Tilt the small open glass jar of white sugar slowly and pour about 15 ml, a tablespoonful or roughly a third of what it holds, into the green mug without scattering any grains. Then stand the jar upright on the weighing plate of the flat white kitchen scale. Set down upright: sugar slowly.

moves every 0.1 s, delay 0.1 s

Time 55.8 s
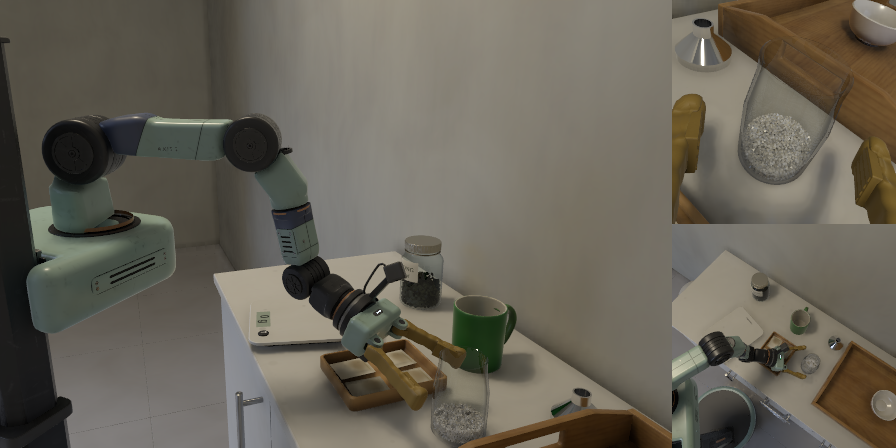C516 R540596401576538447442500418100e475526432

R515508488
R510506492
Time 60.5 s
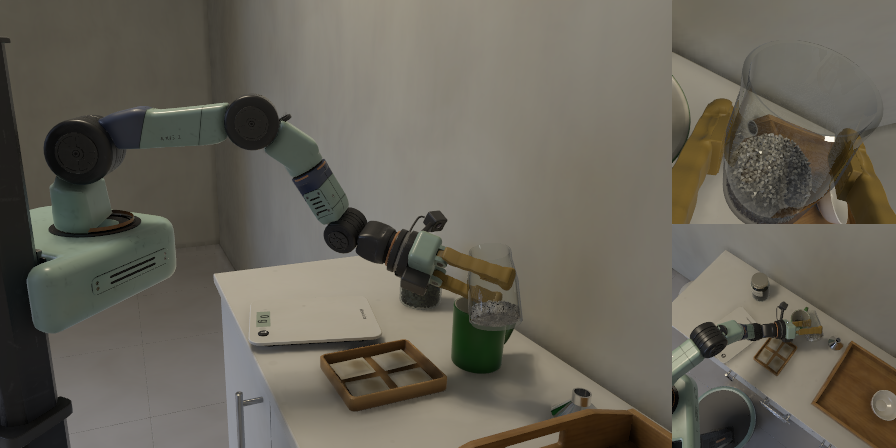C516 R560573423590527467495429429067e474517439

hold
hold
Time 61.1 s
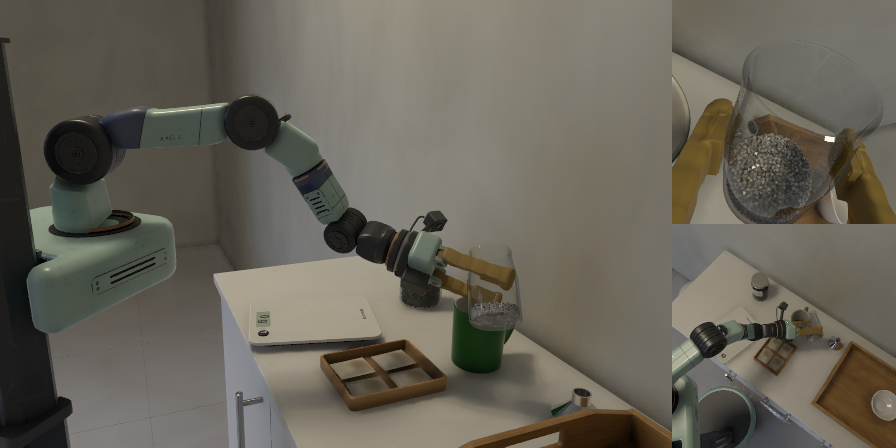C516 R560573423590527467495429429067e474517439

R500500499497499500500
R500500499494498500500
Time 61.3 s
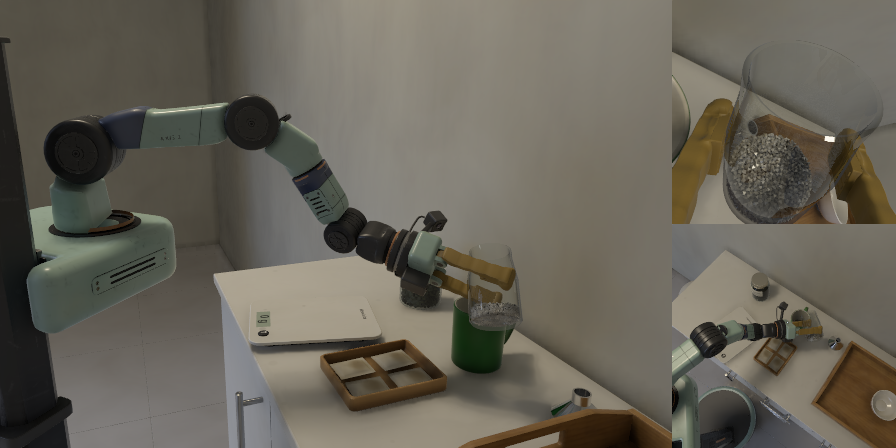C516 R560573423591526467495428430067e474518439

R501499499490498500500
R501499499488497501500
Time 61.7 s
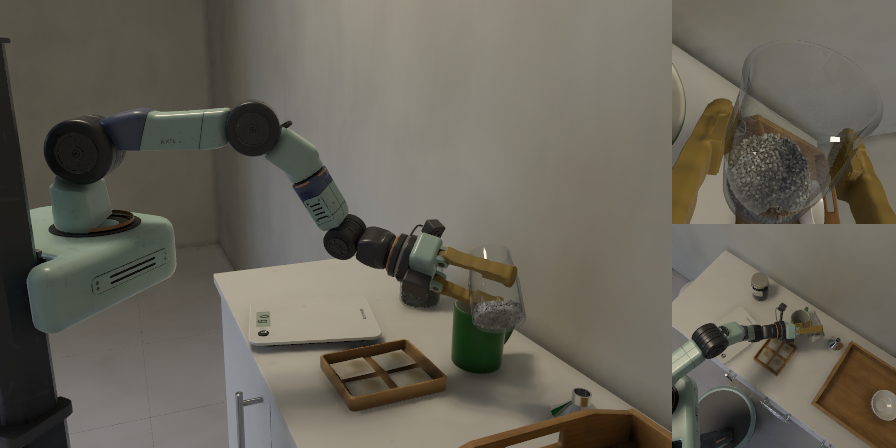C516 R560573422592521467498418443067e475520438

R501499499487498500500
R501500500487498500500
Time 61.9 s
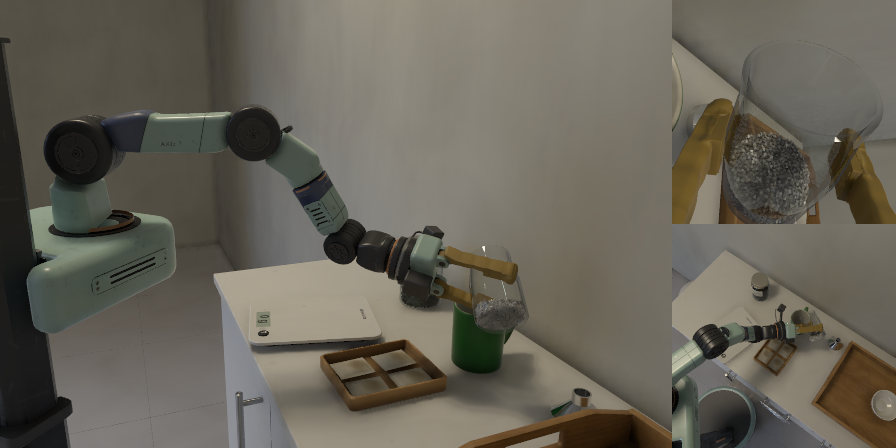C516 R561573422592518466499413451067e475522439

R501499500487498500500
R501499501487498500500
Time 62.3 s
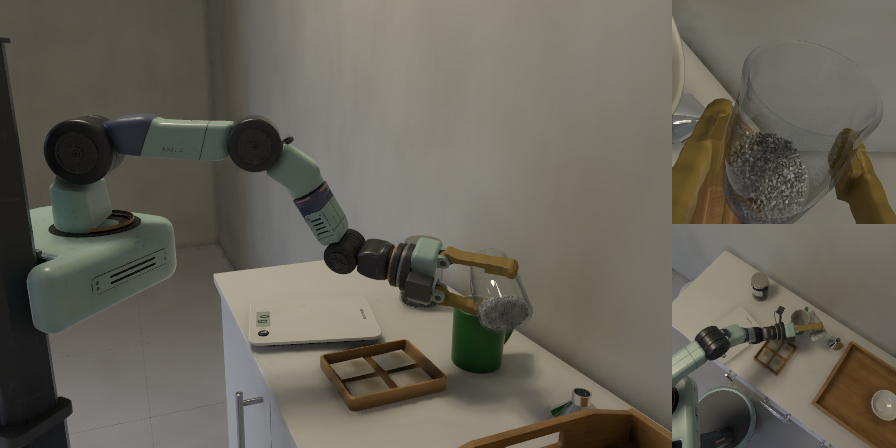C516 R561572422593511466500405469067e475525439

R500497501487499500500
R500498502487499500500
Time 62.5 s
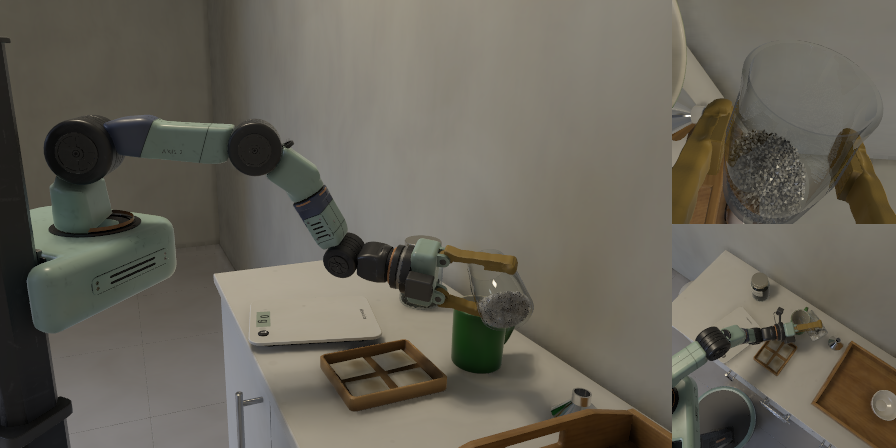C516 R561572422594508466500402479067e475527439

R500497503487499500500
R500497502488500500500
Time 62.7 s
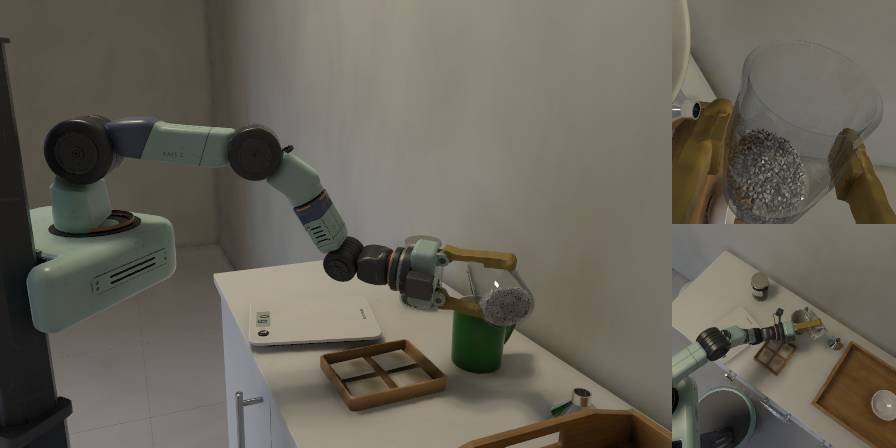C516 R561572423594505466501401488067e475528439

R500497502489500499500
R500498502491500499500
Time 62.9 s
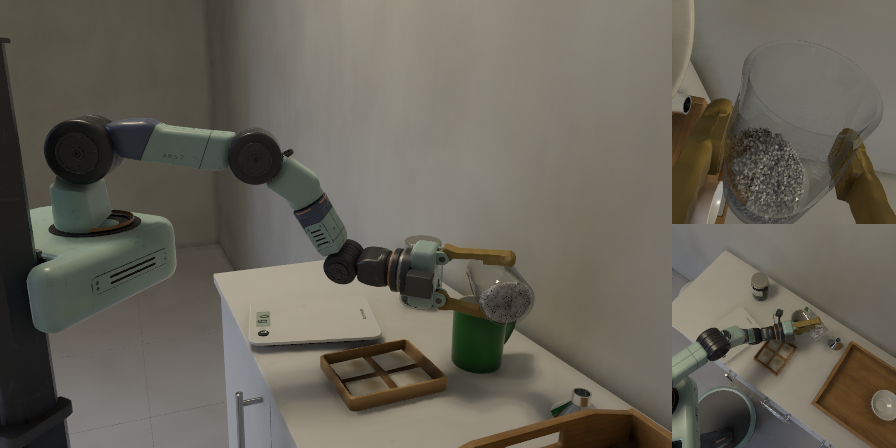C516 R562571423594501466500400497067e475530440

R500498502492500500500
R499499502492500500500
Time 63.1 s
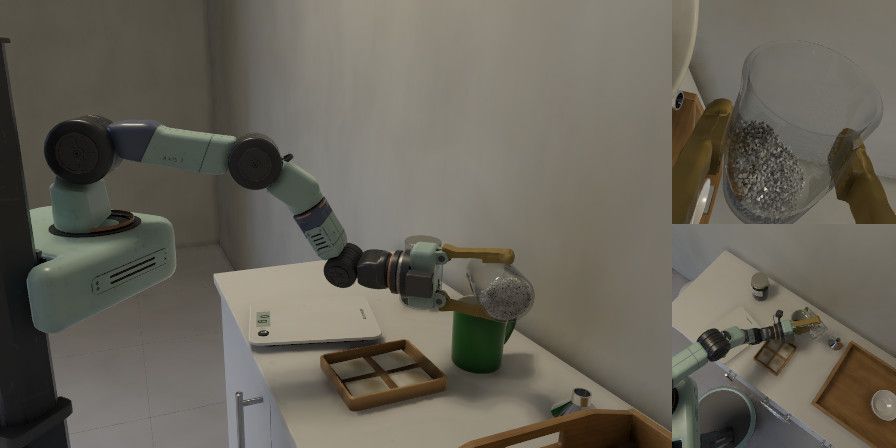C516 R562571424594499465500400503067e475531440

R499499502492500500500
R499499502492500500500
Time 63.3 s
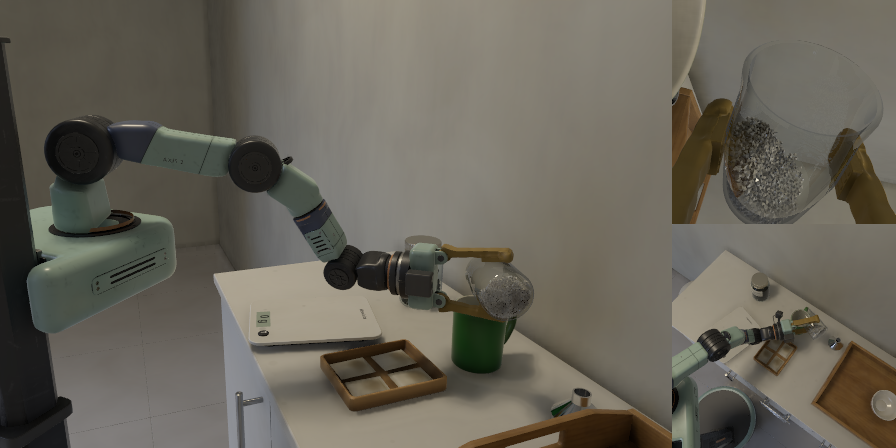C516 R561571424594497466500400509067e474533440

R500499503492500500500
R500499503492500499500
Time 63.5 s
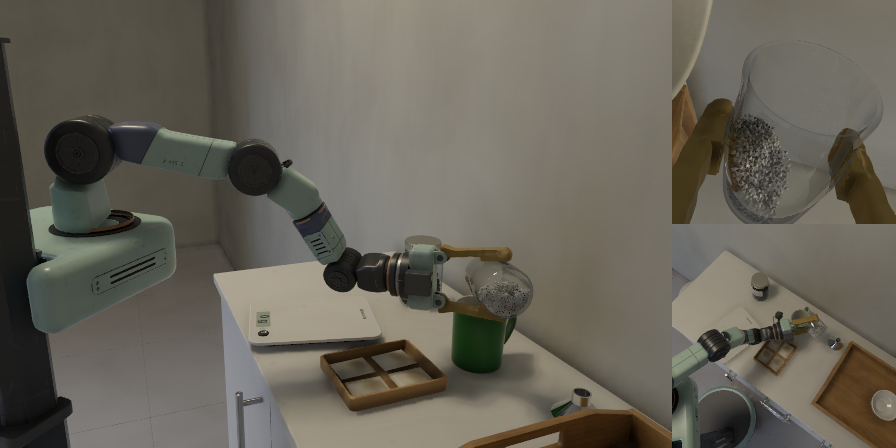C516 R561571425594495466500401515067e474534440

R499498502493501499500
R499499502494501500500
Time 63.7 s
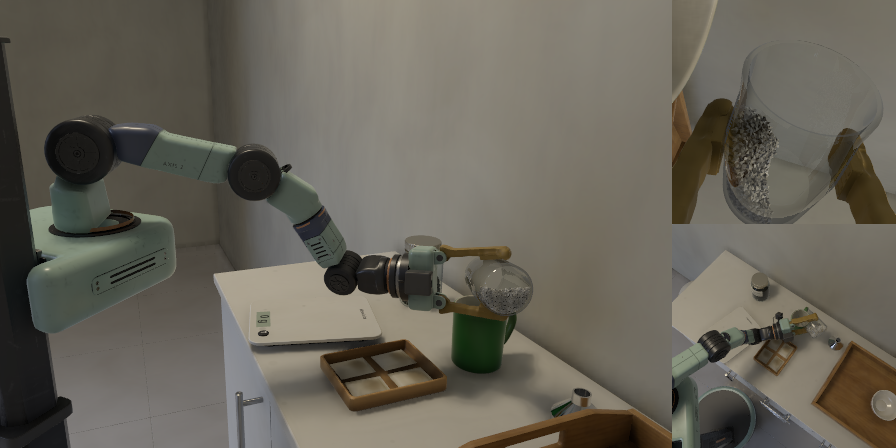C516 R561570425594492466499402520067e474536441

R500499502495500500500
R499499501496500500500
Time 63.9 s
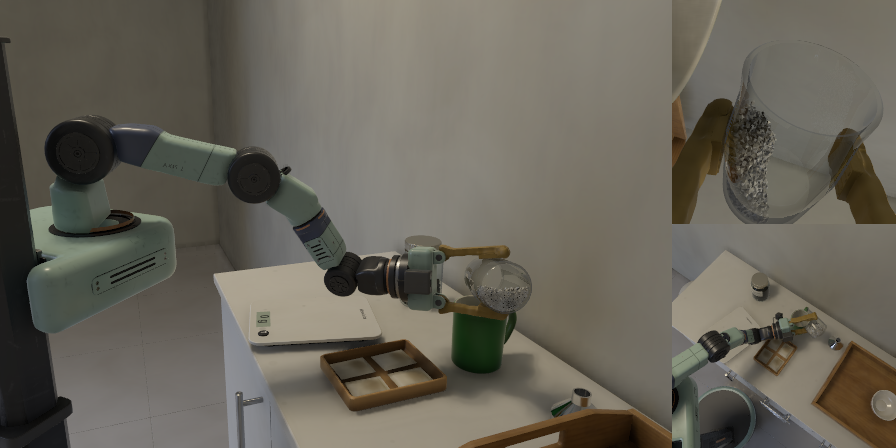C516 R561570426594491466499403524067e474537441

R499499501496500500500
R500499502496500500500
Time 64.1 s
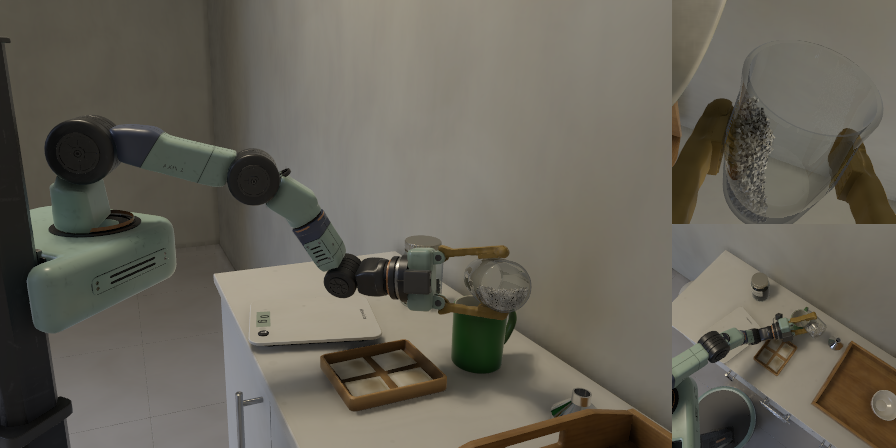C516 R561570426594490466499404526067e474537441

R500499502495501500500
R499499501495501500500
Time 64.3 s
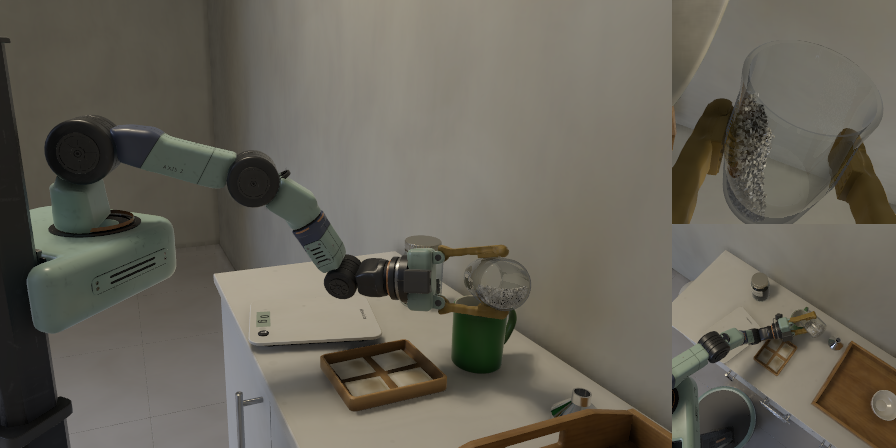C516 R561570426593489466500405530067e473538441

R499498501496500500500
R499498502496500500500
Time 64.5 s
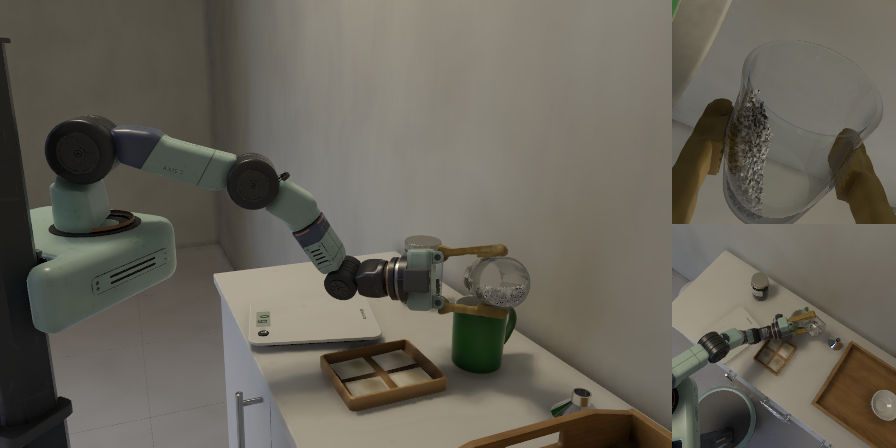C516 R561570427593488466500406533067e473538441

R500498502495501500500
R500499502495501500500
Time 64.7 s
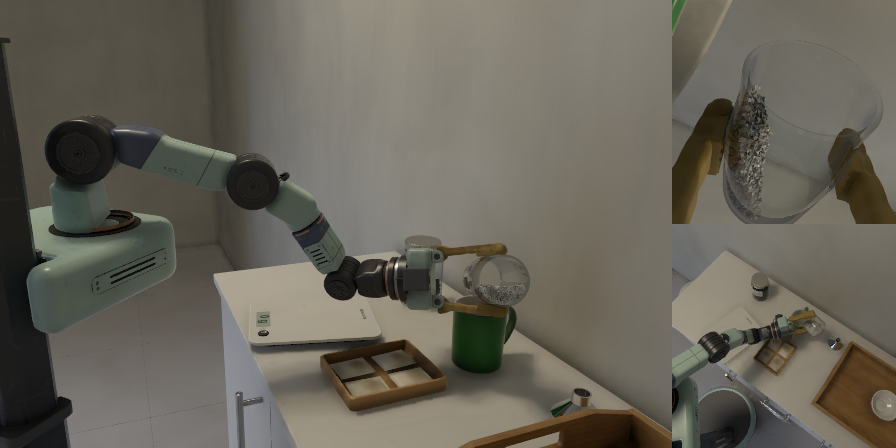C516 R561570427593487466500407536067e473539441

R499499502496501500500
R499499502496500500500
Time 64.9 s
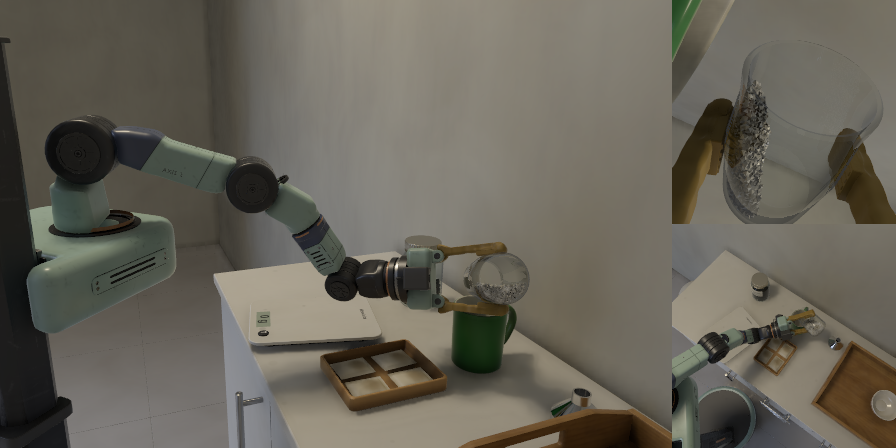C516 R561570428593486466500408539067e473540442

hold
hold
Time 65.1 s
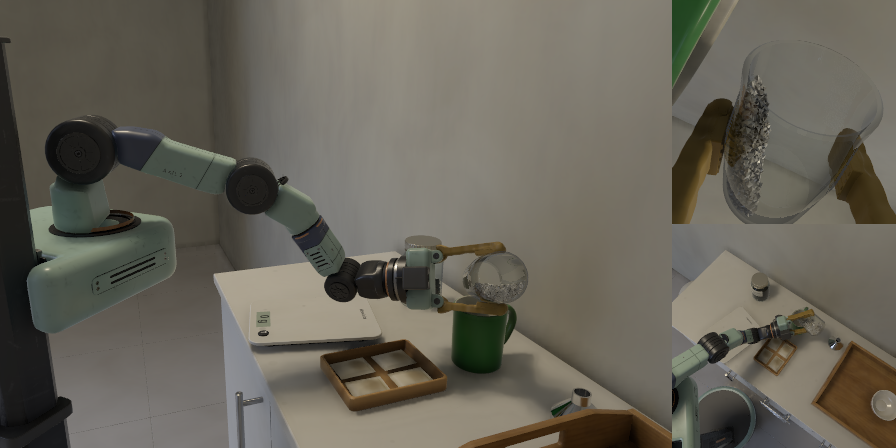C516 R561570428593485466500409541067e473540442

hold
hold
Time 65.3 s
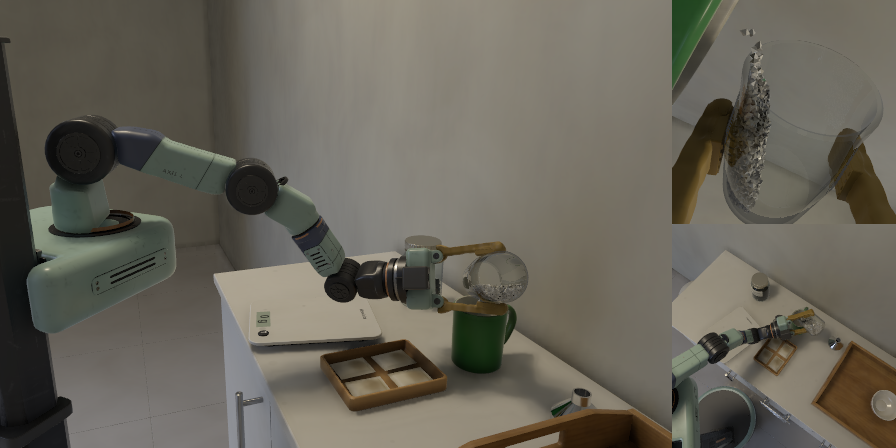C516 R561569428593485466500409541067e473540442

hold
hold
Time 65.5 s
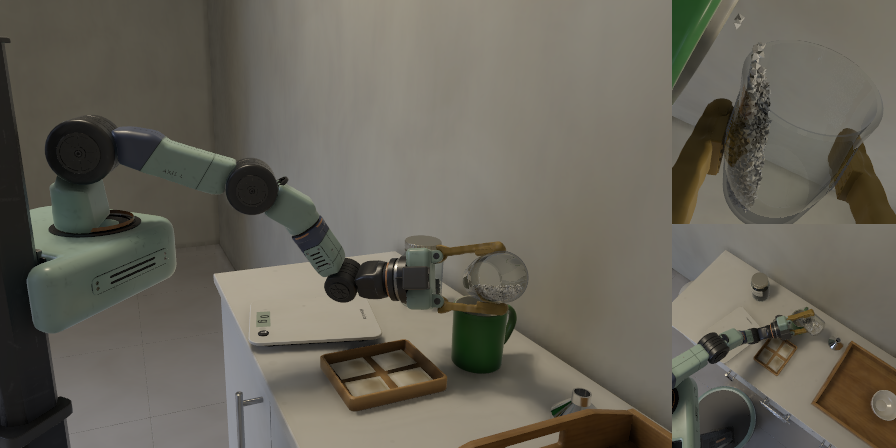C516 R561569428593485466500409541067e473540442

hold
hold
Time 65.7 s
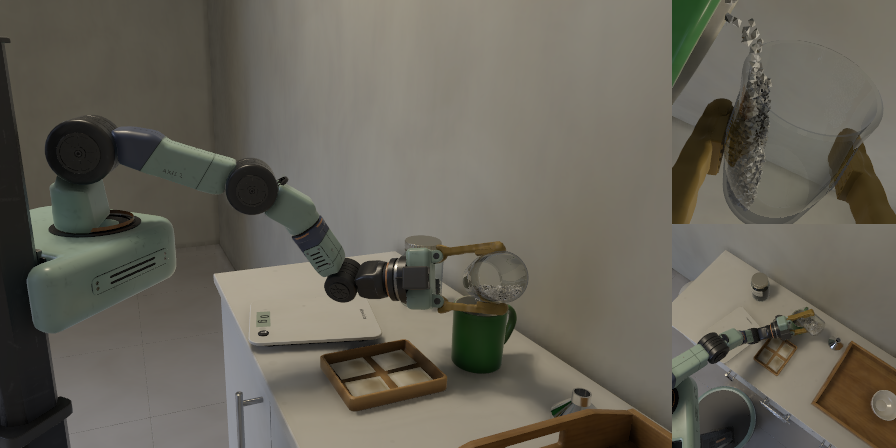C516 R561569428593485466500409541067e473540442

hold
hold
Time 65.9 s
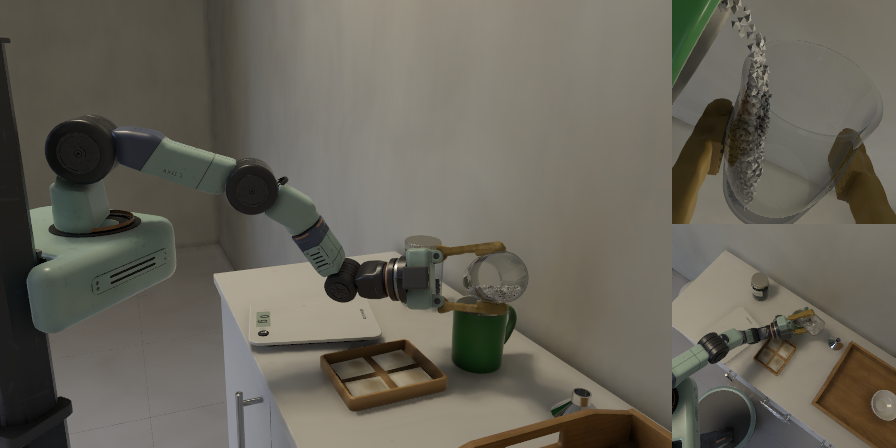C516 R561569428593485466500409541067e473540442

hold
hold
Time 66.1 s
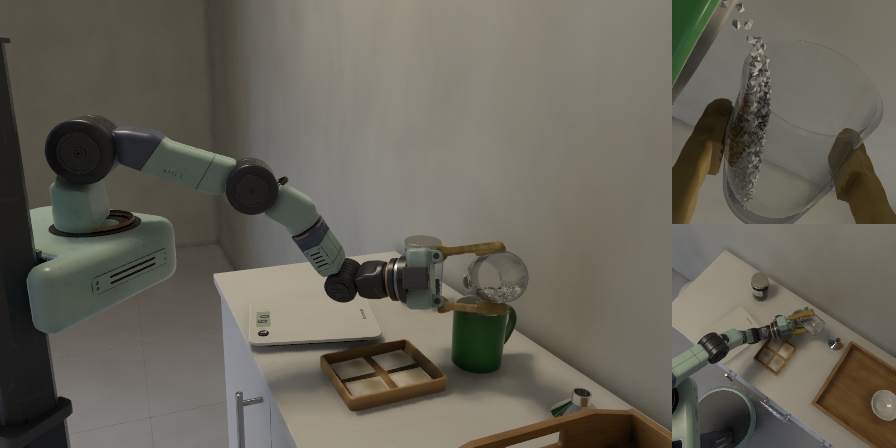C516 R561569428593485466500409541067e473540442

hold
hold
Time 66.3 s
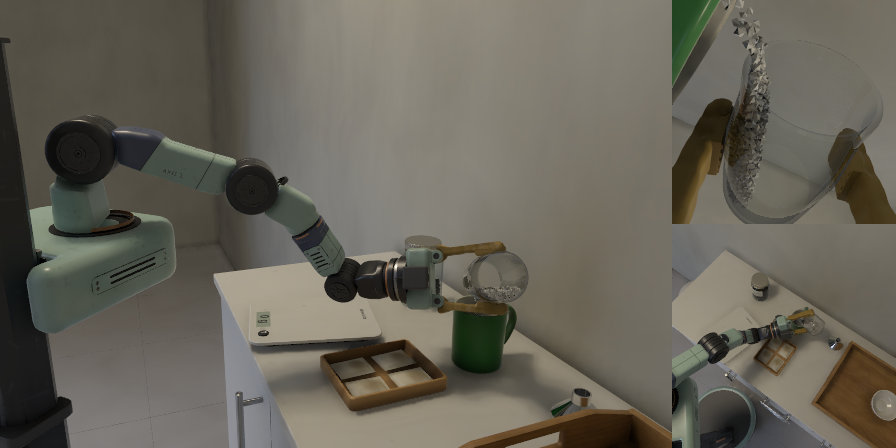C516 R561569428593485466500409541067e473540442

hold
hold
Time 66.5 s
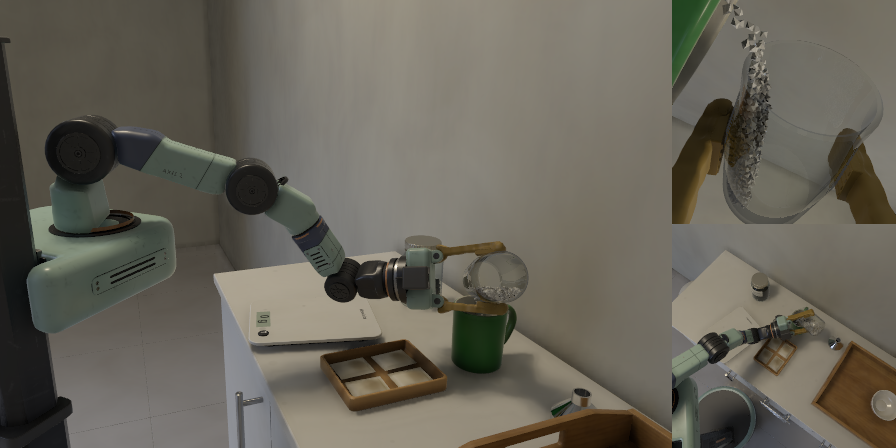C516 R561569428593485466500409541067e473540442

hold
hold
